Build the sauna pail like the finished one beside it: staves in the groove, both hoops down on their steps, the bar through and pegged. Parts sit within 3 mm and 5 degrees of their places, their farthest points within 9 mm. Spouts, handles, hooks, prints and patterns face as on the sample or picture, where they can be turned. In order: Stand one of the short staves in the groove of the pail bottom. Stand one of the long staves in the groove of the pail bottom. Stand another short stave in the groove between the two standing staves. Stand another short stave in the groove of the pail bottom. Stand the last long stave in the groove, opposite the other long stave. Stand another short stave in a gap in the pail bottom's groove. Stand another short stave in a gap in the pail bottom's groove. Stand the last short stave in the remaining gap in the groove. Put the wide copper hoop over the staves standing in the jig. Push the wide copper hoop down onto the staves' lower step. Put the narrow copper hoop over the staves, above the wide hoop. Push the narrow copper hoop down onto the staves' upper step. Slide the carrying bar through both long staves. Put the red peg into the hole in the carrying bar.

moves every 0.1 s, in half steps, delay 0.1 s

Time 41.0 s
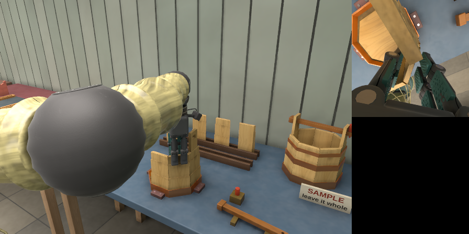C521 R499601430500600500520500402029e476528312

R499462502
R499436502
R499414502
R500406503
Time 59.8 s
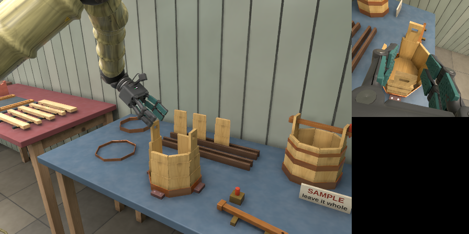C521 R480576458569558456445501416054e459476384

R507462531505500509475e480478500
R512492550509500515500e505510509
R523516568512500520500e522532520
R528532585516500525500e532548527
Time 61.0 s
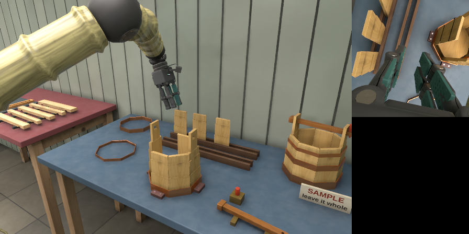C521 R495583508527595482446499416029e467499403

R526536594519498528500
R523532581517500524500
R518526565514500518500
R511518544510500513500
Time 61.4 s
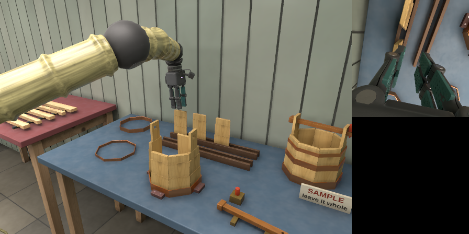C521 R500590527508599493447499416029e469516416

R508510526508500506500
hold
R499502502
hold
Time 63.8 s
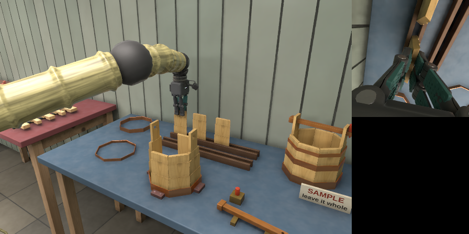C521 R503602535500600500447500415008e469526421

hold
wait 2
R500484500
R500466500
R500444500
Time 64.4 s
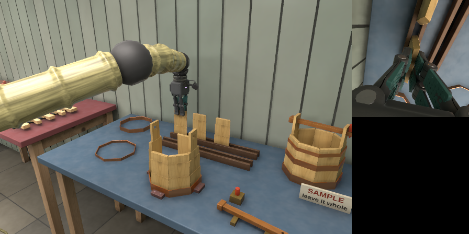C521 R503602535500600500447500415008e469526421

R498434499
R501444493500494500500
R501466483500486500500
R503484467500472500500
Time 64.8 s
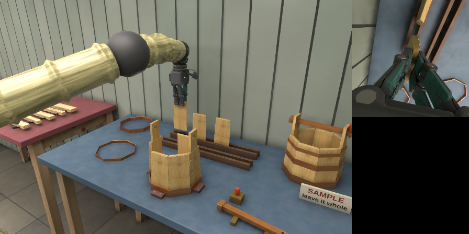C521 R503589535500600500449500414008e468520420

R503494451499462502500
R501498440499454502500
R503500434500446500500
R503500431500444500500
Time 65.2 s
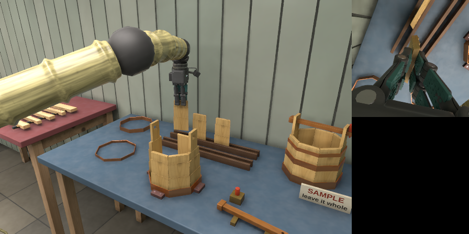C521 R503587525500600500474500403008e472517409

R503498431500446503500
R504498432499444502500
R504500432499444502500e521510430
R509500433499446502500e521516430
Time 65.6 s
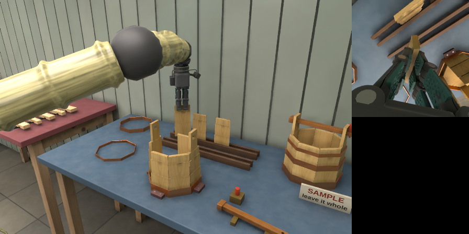C521 R504587511500600501511501401008e478517393

R516500434499446502500e518514435
R520500435500444500500e514508437
R526500437500446500500
R532498439499446502500
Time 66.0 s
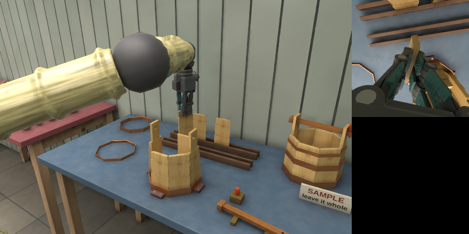C521 R507587495500600500556500417008e482519377

R540500440499444502500
R545502439500444500500
R550500440500444500500
R551498441500446500500
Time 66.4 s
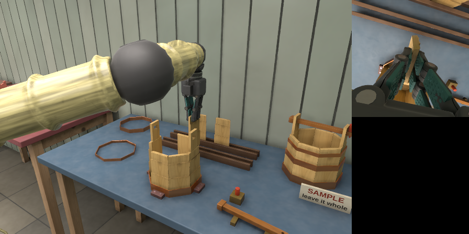C521 R514587483499600500582501443008e484522365

R551500441500446500500
R544502440500446500500
R534504440500446500500
R509508443498452499500
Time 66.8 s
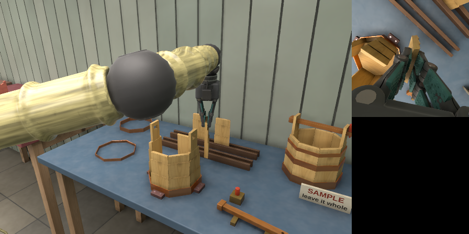C521 R527588467499600500599501487008e485525355

R482512448498462499500
R458514460500474500500
R445514470499486502500e497512455
R451512482499494502500
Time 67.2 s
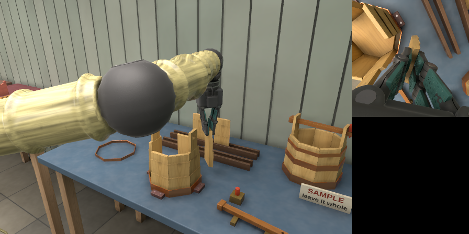C521 R524590456500600500599500517008e484527343

R466510491
R481504498
hold
hold
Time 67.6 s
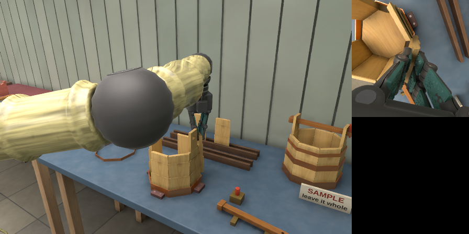C521 R517593453500600500598500520008e484528338

hold
R498500499500498500500
R496502499
R491504498
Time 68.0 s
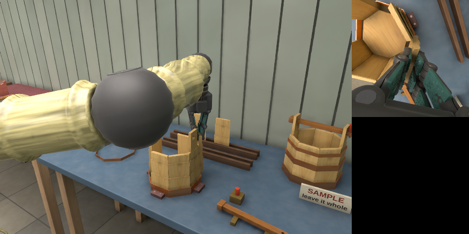C521 R517593453499600500598501520008e484528338

R491506498500500497500
R491506498
R491508498
R494508498
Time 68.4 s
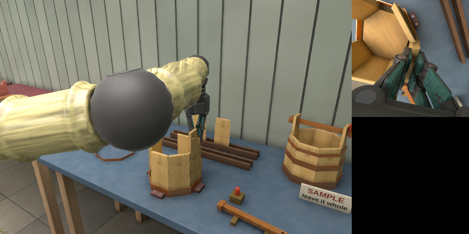C521 R515594453501600499598499520008e484528337

R496510499
R497510500
R497510500
R497510500
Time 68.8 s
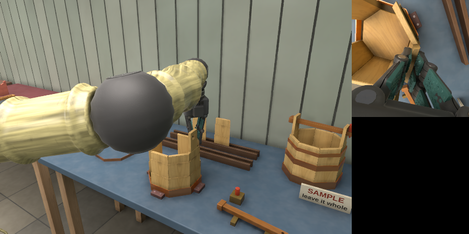C521 R514597452500600499598500520008e484529337

R498510499
R500510500
R499510502
R499510502
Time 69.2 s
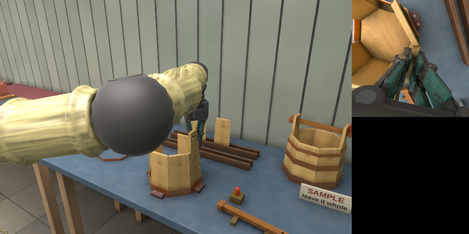C521 R514599452500600499598500520008e484530337

R497510500
R497508500
R500510500
R500510500
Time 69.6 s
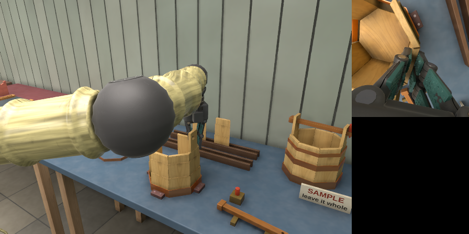C521 R514601452501600499598499520008e484531337

R499500502
hold
hold
hold
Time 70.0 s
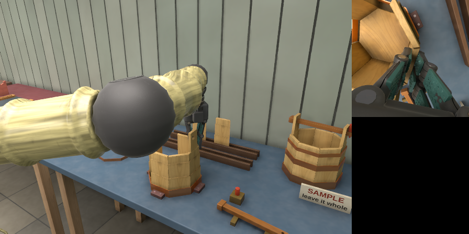C521 R514601452501600499598500520008e484531337

hold
hold
R500500500500500500521
hold
hold
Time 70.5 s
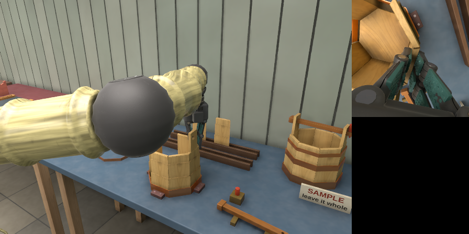C521 R514601452501600499598499520012e484531337

hold
R499496502
R499482502
R500464503500498500500
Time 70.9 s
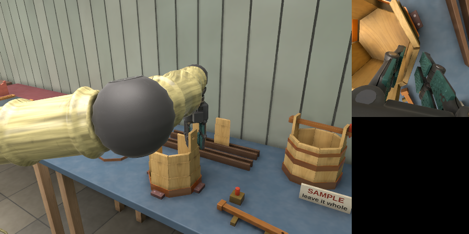C521 R514601452501600499598499520029e484531337

R504448508500496500500
R510444520500492500500
R524464541500484500500
R539486561500476500500
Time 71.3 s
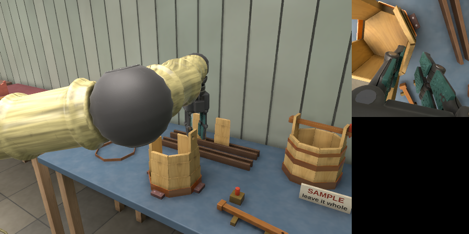C521 R515591454501600500597499524029e483527339

R553502582500466500500
R559506594500460500500
R563508602501458498500e505522618
R566508604501456498500
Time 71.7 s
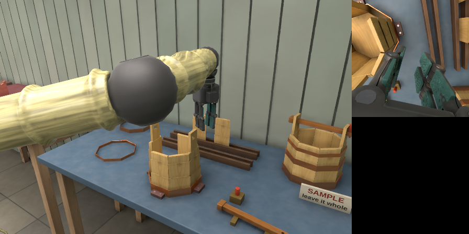C521 R526590471500600500589501546029e485527358

R565510602501458498500
R562508599502458497500
R554508587501462496500
R545506573500470497500
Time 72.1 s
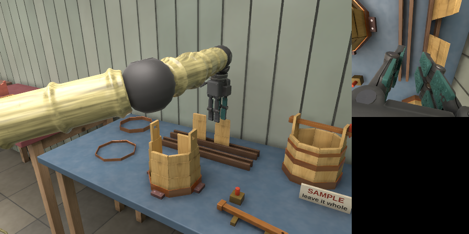C521 R540592493499600500569500572029e483532387

R532504553501478498500
R521502534502486497500
R512500514501494496500
hold
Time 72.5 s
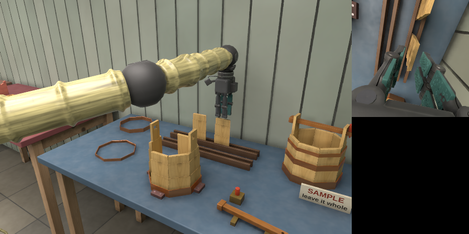C521 R548593505499600501556500583029e478537407

hold
R499514502500500500500
R497528500
R497536500
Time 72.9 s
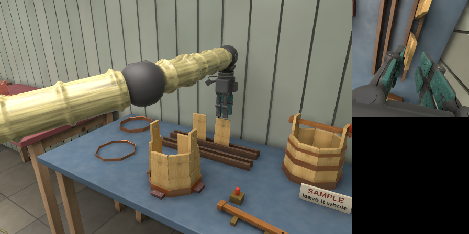C521 R548594505500600500555499584029e478537408

R500536500
R500532500
R500526500
R500514500
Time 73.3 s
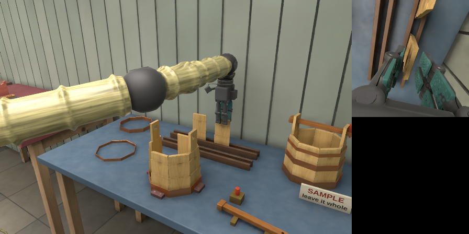C521 R548602506500600500555500584029e478541407

R498502499500500500471
hold
R499496502
hold
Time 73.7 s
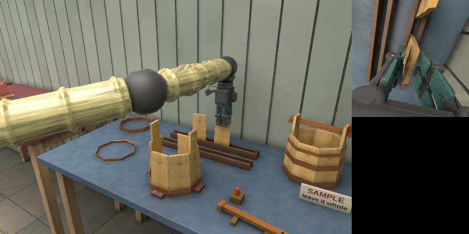C521 R548603505500600500555500584018e478542407

hold
hold
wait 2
R500482500
R498464499
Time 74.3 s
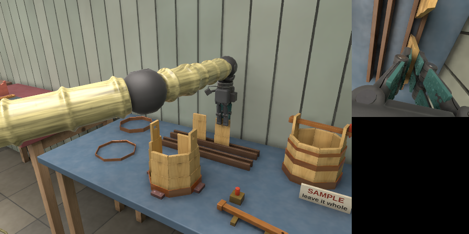C521 R548603506500600500555500584008e478542407

R491454498
R478458498500504500500
R457472494500508500500
R435488490500510500500
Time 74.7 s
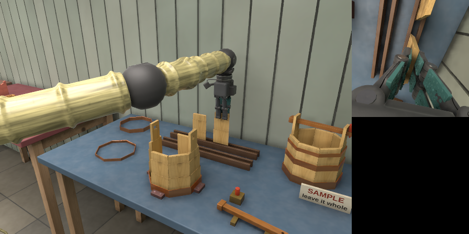C521 R547596505500600500555499583008e479537405

R410494486499514502500
R391494484500518503500
R381494483500520503500
R381494483499520502500
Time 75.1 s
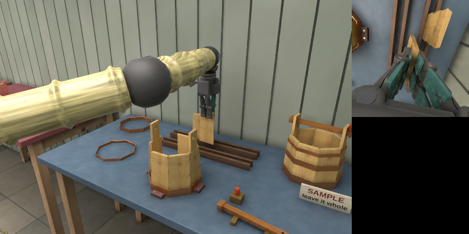C521 R528593503501600501564499576008e482531390

R380494482499520502500
R381494481500522503500e505484458
R384494470500522503500e504486455
R389494457500522503500e504486450
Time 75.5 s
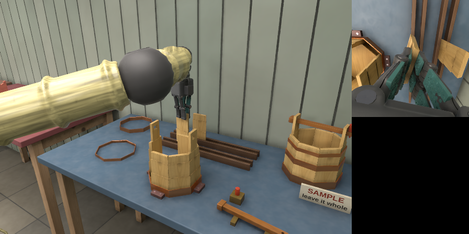C521 R501592499501600501576498565008e483526379

R397494440499524504500
R407494427498524503500
R421492413499522502500
R432492402499522502500
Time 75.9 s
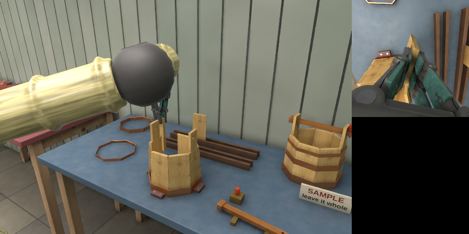C521 R479591486501600501586499551008e484522366

R440494395499522504500
R446496394498522503500e494502404
R452496396499522502500e489504403
R459498400499520502500e486506408
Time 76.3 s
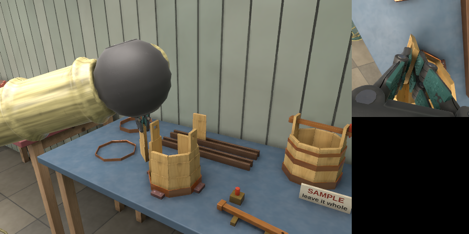C521 R467590467501600501592499538008e483520345

R483502418499518502500e487514422
R511508440499516502500
R538514464498512503500
R555516485497506500500
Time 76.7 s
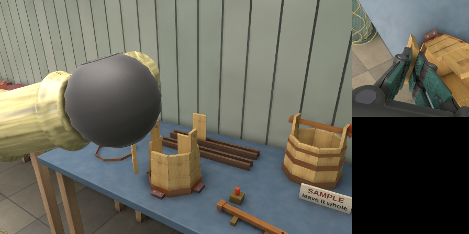C521 R462590446500600501597499523008e480523327

R551516499
R538510504
R519504505
R504500501
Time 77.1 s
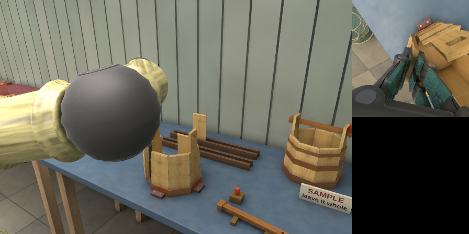C521 R471593444500600500598500520008e480525324

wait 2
R499498502
hold
R499498502
R498498503
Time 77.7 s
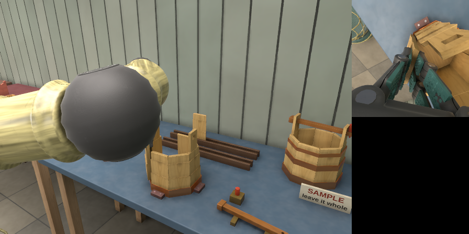C521 R473594444500600500598500520008e480525324

hold
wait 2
R502500501
R506504502
R507506501
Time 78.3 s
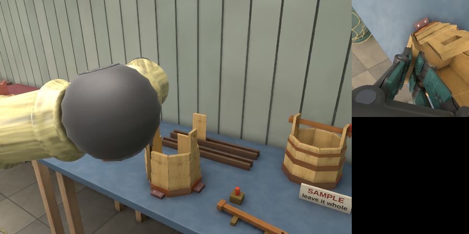C521 R473594444500600500598500520008e480525325

R507506501
R509506502
R509506502
R504508501
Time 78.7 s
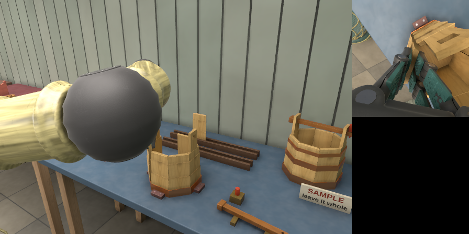C521 R475595444500600500598500520008e480525325

R502510501
R500510500
R500510500
R499510502
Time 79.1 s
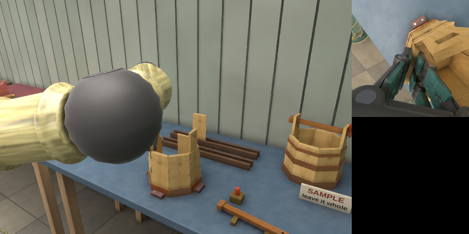C521 R476597445500600500598500520008e480526325

R499510502
R497510500
R498510499
R500510500
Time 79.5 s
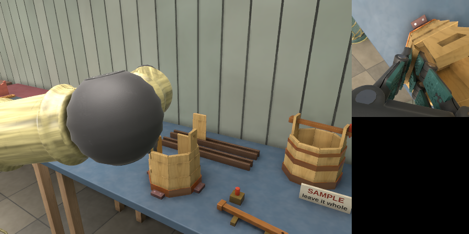C521 R476599445500600500598500520008e481527325

R499510502
R499510502
R499510502
R500508500
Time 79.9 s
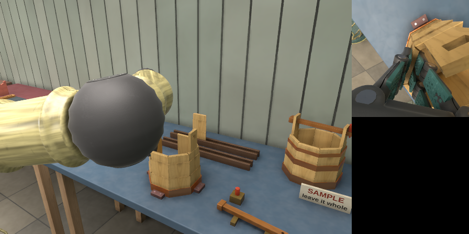C521 R476602445500600500598500520008e481528326

R500500500
hold
hold
hold
